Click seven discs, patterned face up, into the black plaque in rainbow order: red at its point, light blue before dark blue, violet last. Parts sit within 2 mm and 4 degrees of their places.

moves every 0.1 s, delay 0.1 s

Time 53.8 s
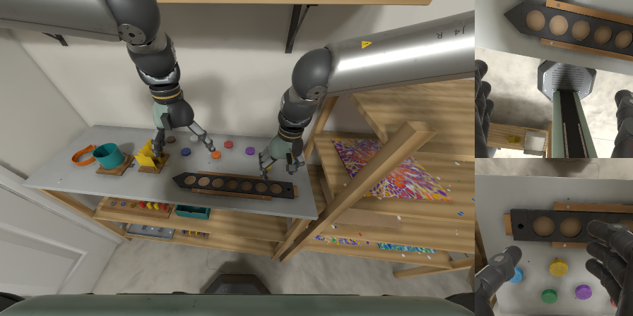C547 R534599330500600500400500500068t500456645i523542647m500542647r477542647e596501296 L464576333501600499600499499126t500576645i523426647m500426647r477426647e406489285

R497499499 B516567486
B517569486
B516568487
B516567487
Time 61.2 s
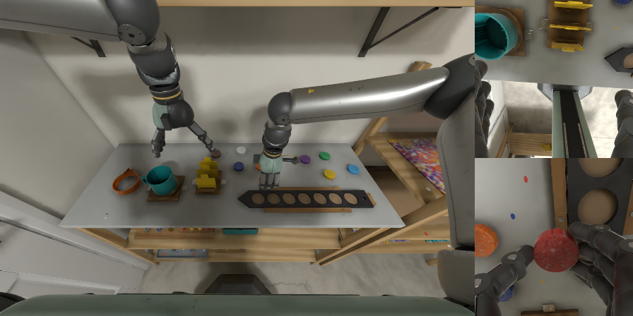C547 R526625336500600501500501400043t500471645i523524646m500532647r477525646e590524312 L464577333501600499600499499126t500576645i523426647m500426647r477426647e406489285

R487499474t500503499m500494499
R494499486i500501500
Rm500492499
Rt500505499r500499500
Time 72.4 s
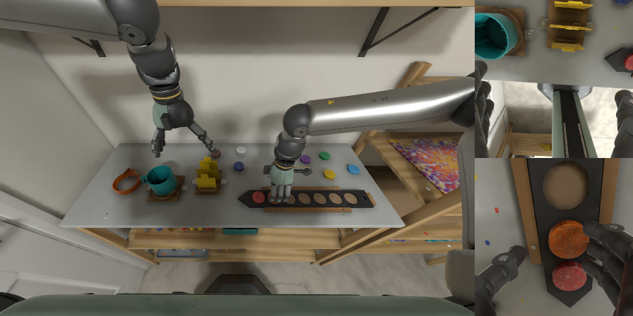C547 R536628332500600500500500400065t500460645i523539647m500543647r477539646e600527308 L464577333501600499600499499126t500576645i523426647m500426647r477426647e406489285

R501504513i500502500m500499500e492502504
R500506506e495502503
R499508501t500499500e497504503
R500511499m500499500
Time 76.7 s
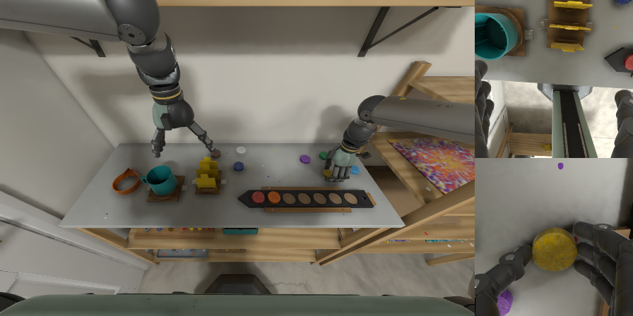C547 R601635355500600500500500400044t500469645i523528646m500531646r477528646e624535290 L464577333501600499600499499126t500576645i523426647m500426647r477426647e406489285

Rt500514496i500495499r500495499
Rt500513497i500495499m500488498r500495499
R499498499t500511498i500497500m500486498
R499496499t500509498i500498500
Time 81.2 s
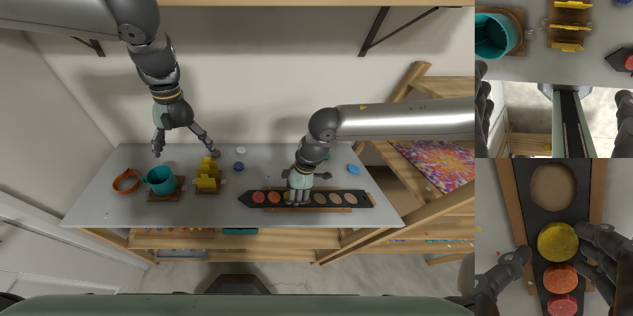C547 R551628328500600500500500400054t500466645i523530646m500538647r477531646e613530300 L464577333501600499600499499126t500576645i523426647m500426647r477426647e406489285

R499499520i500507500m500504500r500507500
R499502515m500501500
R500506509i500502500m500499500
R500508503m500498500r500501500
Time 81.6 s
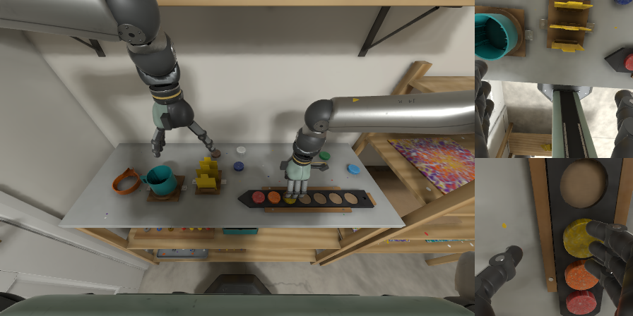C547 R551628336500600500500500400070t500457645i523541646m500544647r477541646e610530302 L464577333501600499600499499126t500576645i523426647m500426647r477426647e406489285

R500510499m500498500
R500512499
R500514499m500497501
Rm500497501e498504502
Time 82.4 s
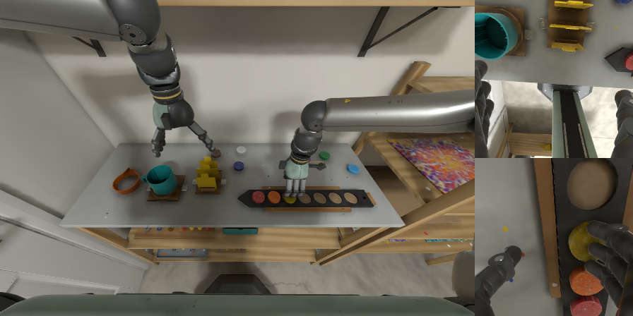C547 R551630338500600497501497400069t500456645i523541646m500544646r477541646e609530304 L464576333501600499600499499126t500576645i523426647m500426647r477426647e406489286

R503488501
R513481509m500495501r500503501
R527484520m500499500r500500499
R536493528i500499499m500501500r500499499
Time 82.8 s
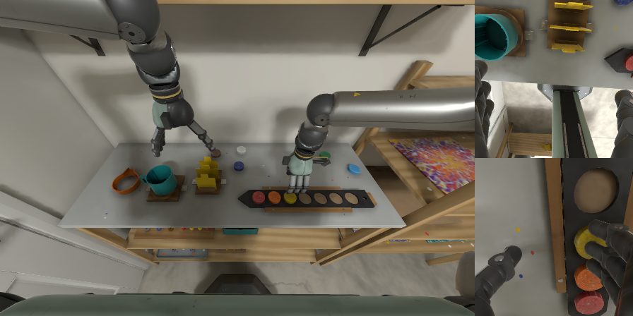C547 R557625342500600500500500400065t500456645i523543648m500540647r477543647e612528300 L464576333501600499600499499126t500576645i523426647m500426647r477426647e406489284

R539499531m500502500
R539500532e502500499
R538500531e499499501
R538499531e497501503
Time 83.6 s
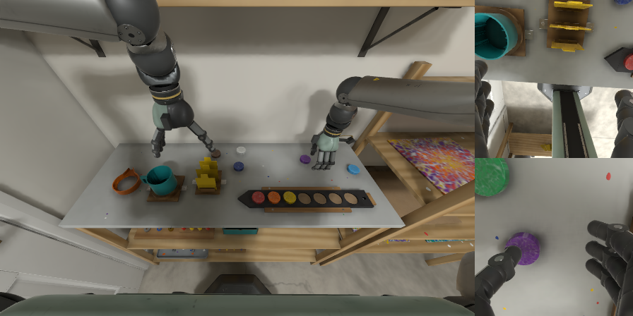C547 R589626368499600500500500400067t500456645i523542647m500541647r477542647e612530300 L464577333501600499600499499126t500576645i523426647m500426647r477426647e406489285

R537500530
R532500526
R526499521
R516499513
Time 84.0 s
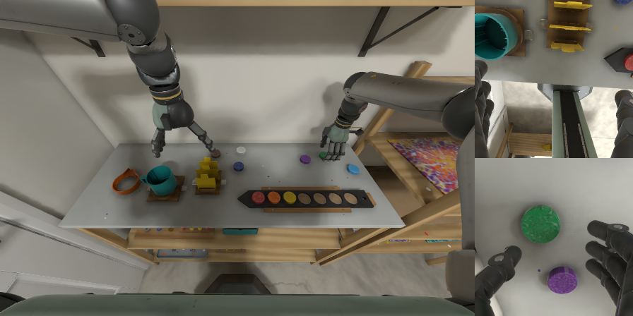C547 R604626380499600500500500400067t500456645i523542647m500541647r477542647e604533307 L464577332501600499600499499126t500576645i523426647m500426647r477426647e405489285

R506499504
hold
hold
hold
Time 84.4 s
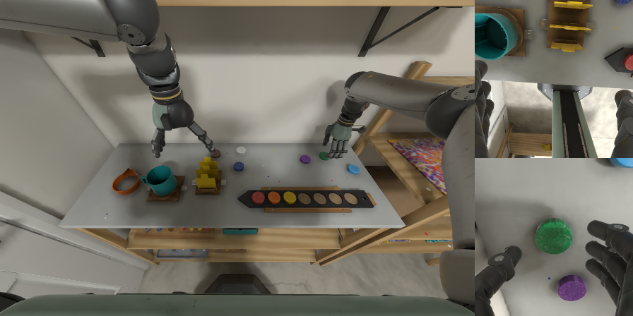C547 R607626383500600500500500400067t500456645i523542647m500541647r477542647e601535309 L464577332501600499600499499126t500576645i523426647m500426647r477426647e405489285

R499507499t500502500i500498500m500498500r500498500
R498515499t500505500i500495500m500495500r500495500
R498517499t500508500i500491500m500492500r500491500
R499514499t500511500i500489500m500490500r500489500
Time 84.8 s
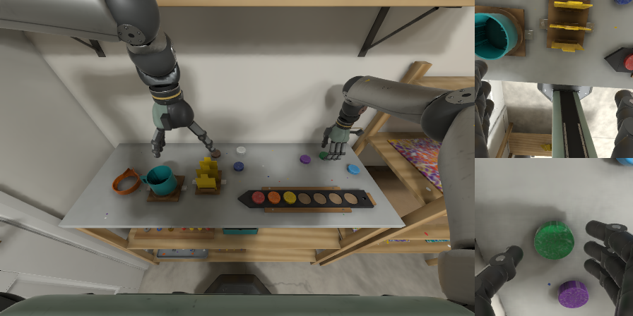C547 R607631383500600500500500400059t500460645i523538647m500537647r477538647e600539310 L464577332501600499600499499126t500576645i523426647m500426647r477426647e406489285

R500509498t500511500i500489500m500494500r500489500
R500505498t500505499i500498500m500497499r500498500
R500502498t500501500i500499500m500498500r500499500e495509503
R499501498t500501500i500497500m500499500r500497500
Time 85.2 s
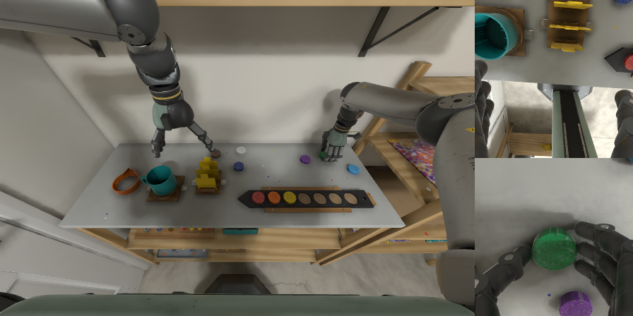C547 R607634383500600500500500400046t500468645i523530647m500532647r477530647e600540310 L464577332501600499600499499126t500576645i523426647m500426647r477426647e405489285

Rt500506499m500497499
Rt500513497i500494499m500494499r500494499
Rt500517495i500493498m500491498r500493498
Rt500513496m500490498
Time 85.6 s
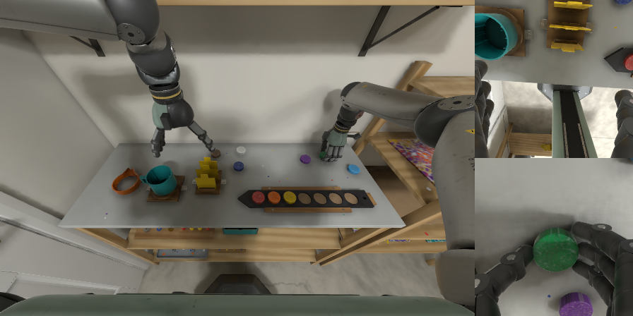C547 R607634383500600500500500400042t500473644i523524646m500533647r477525646e601541310 L464576332501600499600499499126t500576645i523426647m500426647r477426647e406489284

Rt500511497i500496499r500495499
Rt500508499i500498500m500490499r500497500
Rt500506499i500499500
R499499498t500506499i500500501m500491499r500498500
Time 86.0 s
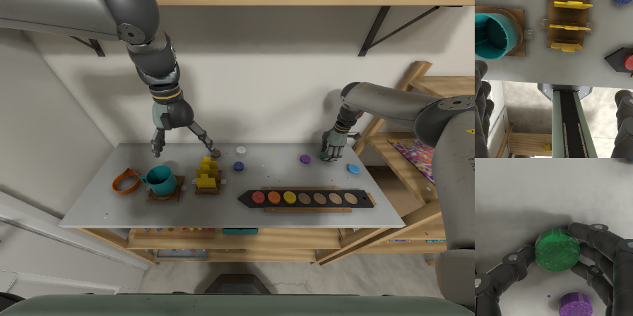C547 R607634383500600500500500400042t500472644i523523646m500533647r477524646e601541310 L464576332501600499600499499126t500576645i523426647m500426647r477426647e406489284

Rt500505499i500501500m500492499r500499500
Rt500503499i500502500m500493499r500501500
Rt500502500i500502500m500494499
Rt500502500r500502500
R499493498m500493499r500501500
R499481498m500492499
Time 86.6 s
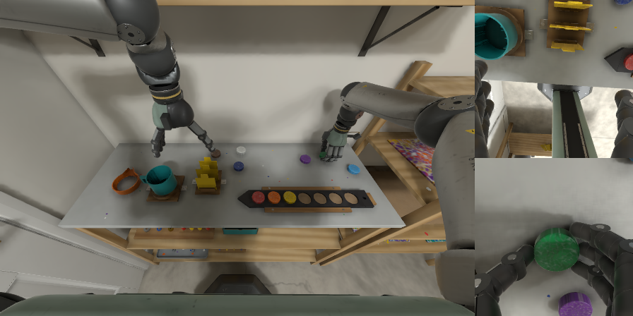C547 R607634383500600500500500400044t500471645i523525646m500532647r477525646e601541310 L464576332501600499600499499126t500576645i523426647m500426647r477426647e406489284

R494475491t500504499r500499500
R485476478i500499500
R477484466
R473491461m500494499
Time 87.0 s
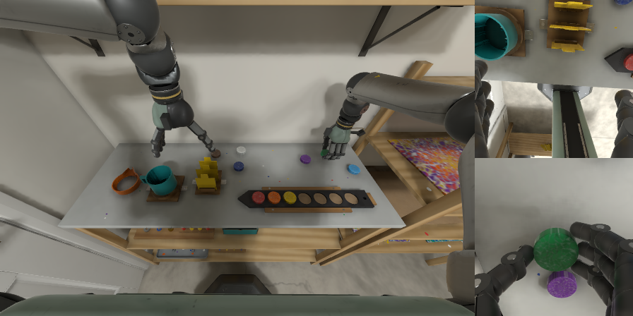C547 R601625375500600501500501400043t500471645i523525646m500532647r477525646e610533303 L464576332501600499600499499126t500576645i523426647m500426647r477426647e406489284

R470497459
R469499459
R469499457t500503499i500501500m500495499
R470499457e513498486
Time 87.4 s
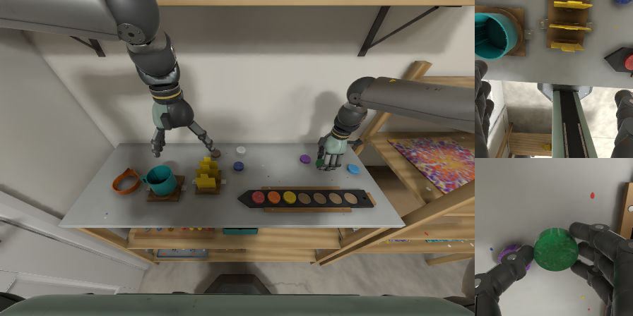C547 R590624359500600501500501400043t500471645i523524646m500532647r477525646e618532296 L464576333501600499600499499126t500576645i523426647m500426647r477426647e405489285

R470499458e509496489
R469499458t500504499m500493499e505492492
R469499458t500505499i500499500e503492494
R471499458m500492499r500499500e502496496
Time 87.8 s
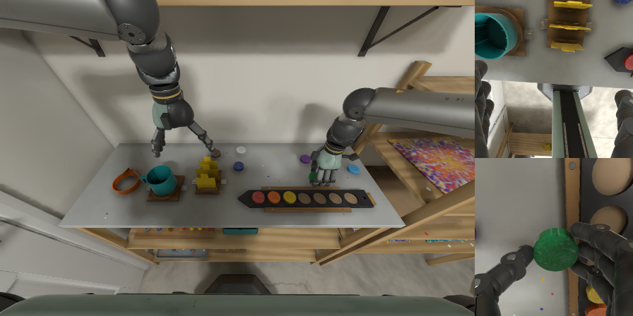C547 R577625342500600501500501400043t500471645i523525646m500532647r477525646e623530290 L464576333501600499600499499126t500576645i523426647m500426647r477426647e406489285

R474499463e500498499
R479499471
R486499481m500494499
hold
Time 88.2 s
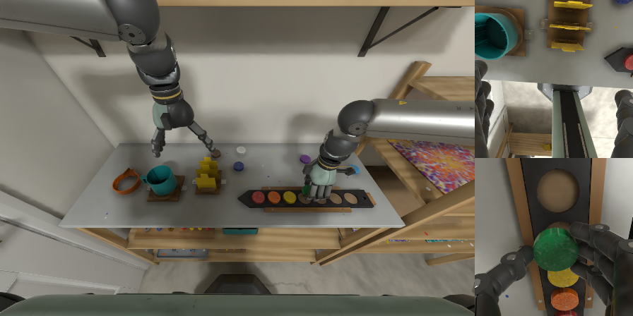C547 R567625328500600501500501400043t500471645i523524646m500531647r477524646e624529288 L464577333501600499600499499126t500576645i523426647m500426647r477426647e406489285

Rt500504499i500501500r500501500
hold
Rm500495499
Rm500494498
Rm500493498
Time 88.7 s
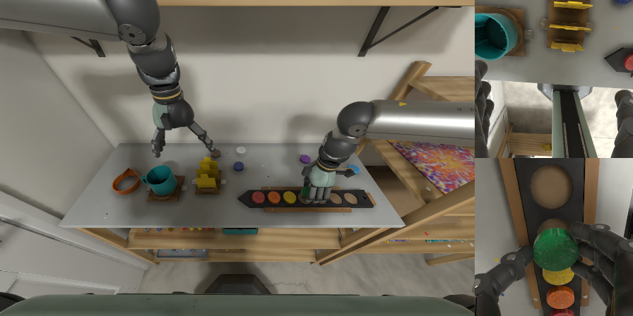C547 R566625327500600500500500400043t500471645i523525646m500532647r477525646e624529288 L464577333501600499600499499126t500576645i523426647m500426647r477426647e406489285

Rt500505499i500499500r500499500
hold
Rt500506499m500492499
hold
Rt500505499
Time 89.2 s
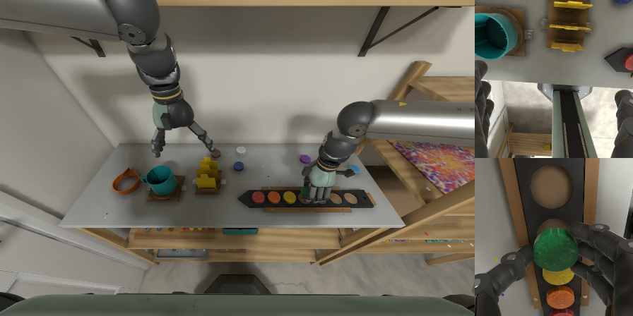C547 R566625327500600500500500400043t500471645i523524646m500532647r477524646e624529288 L464577333501600499600499499126t500576645i523426647m500426647r477426647e406489285

R499501499m500494499
R499506499t500504499
R499511499
R500513499i500501500
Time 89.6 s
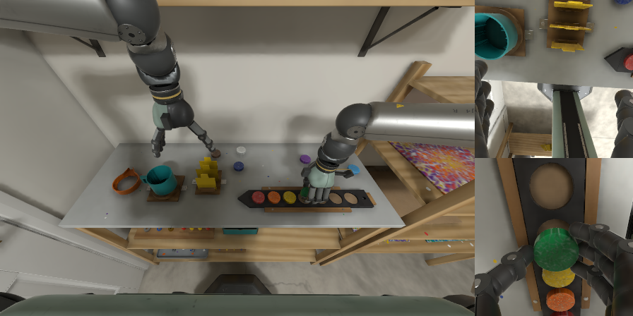C547 R566627327500600500500500400043t500471645i523524646m500532647r477524646e624530289 L464577333501600499600499499126t500576645i523426647m500426647r477426647e406489285

R500513499t500503499
R500510499m500493499
R499507499
R499504499t500505499i500499500
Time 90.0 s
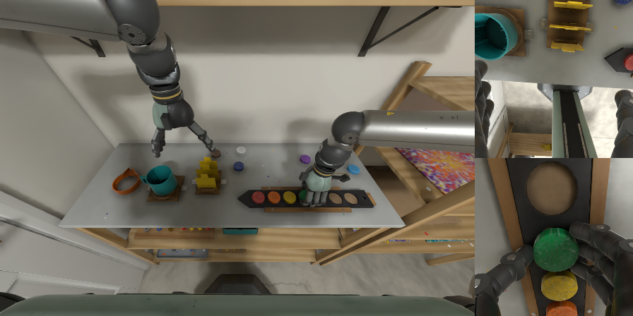C547 R566632327500600500500500400043t500470645i523525646m500532647r477524646e623533290 L464577333501600499600499499126t500576645i523426647m500426647r477426647e406489285

Rt500506499m500493499
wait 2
R500499498t500503500m500497500
Rt500499500m500499500
R500498499i500501500m500501500r500501500
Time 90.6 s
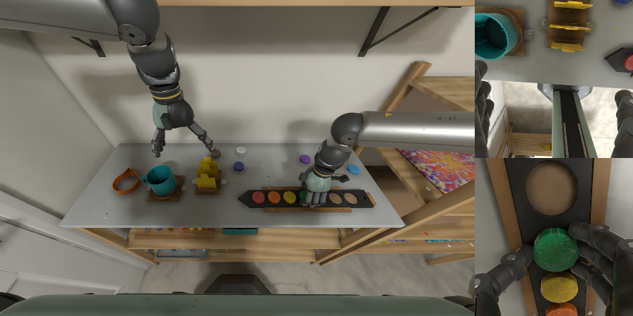C547 R566632327500600500500500400044t500470645i523524646m500532647r477524646e623533290 L464577333501600499600499499126t500576645i523426647m500426647r477426647e406489285

R500497499t500499500i500502500
R499493499t500499500m500501500r500502500
R499491500t500499500i500502500m500501500r500502500
R499490503t500495500i500506500m500505500r500506500
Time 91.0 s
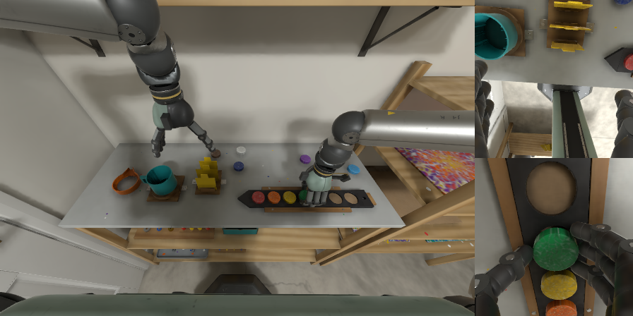C547 R566631327500600500500500400046t500469645i523526646m500533647r477526646e624532290 L464577333501600499600499499126t500576645i523426647m500426647r477426647e406489285

R499491508t500492500i500511500m500508500r500511500
R499494515t500489500i500513501m500510500r500514500
R500497521t500491500i500511501r500511500e489495510
R500501518m500504500
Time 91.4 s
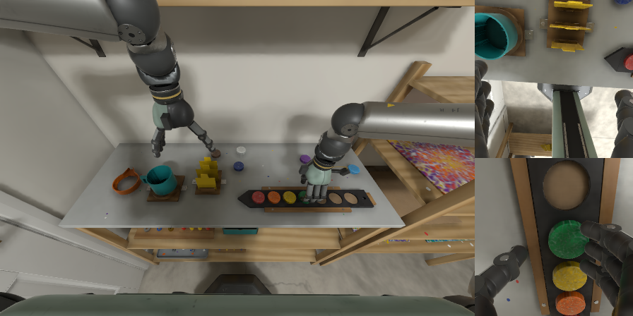C547 R566628333500600500500500400065t500460645i523539647m500543647r477539646e621530292 L464577333501600499600499499126t500576645i523426647m500426647r477426647e406489285

R499504513m500500499
R499507505m500499500
R500508501
R500511499m500499500
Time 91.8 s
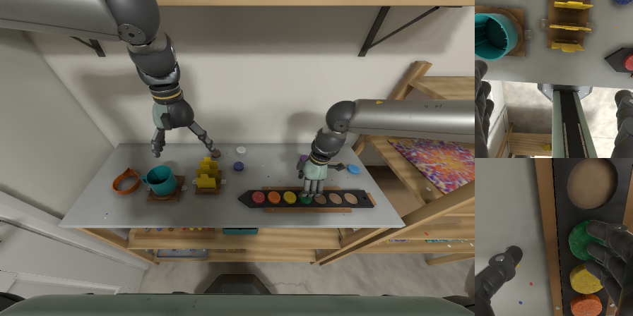C547 R566630337500600500500500400068t500457645i523542647m500543646r477542646e619531294 L464577333501600499600499499126t500576645i523426647m500426647r477426647e406489285

R500515499
R501515499r500501501
R501514499m500498501
Ri500500501
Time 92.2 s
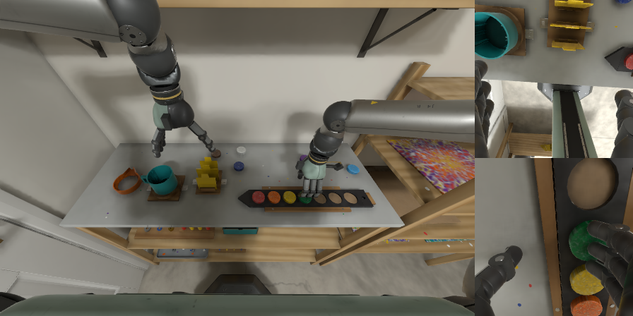C547 R566631338500600497500497400068t500457645i523542646m500543646r477542646e619531297 L464577333501600499600499499126t500576645i523426647m500426647r477426647e406489286

hold
R502510498
R505496500504502500500i500500502m500497502
R513482503504504500500r500501502
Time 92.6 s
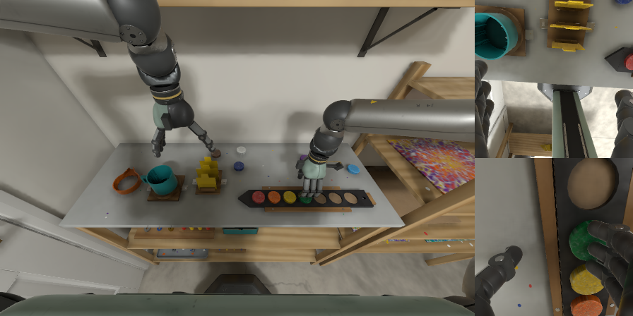C547 R567630338500600497499497400068t500457645i523542647m500543647r477542647e619531295 L464577333501600499600499499126t500576645i523426647m500426647r477426647e406489285

R529480510504508500500r500500501
R543489514502513500500i500499500m500500499r500499500e515498483
R550498517501516500500i500499499m500501499r500499499
R552500520501516500500
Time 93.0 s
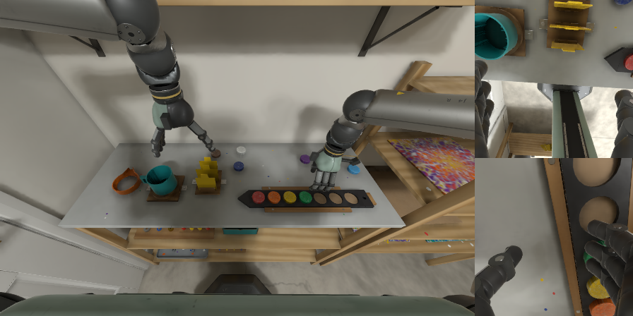C547 R583625344499600500482500402066t500457645i523542647m500541647r477542647e625530288 L464576333501600499600499499126t500576645i523426647m500426647r477426647e406489285

R552501520500516499500
R551500519500516499500
R550500518501515499500
R551500519501516499500e498501503
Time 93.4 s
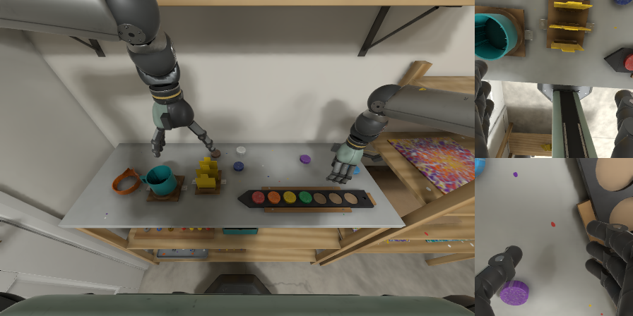C547 R606626352499600500460500409067t500457645i523541647m500542647r477542647e628533285 L464577333501600499600499499126t500576645i523426647m500426647r477426647e406489285

R551500519500516499500
R549499519500515499500
R540500515501512499500
R529499511501509499500
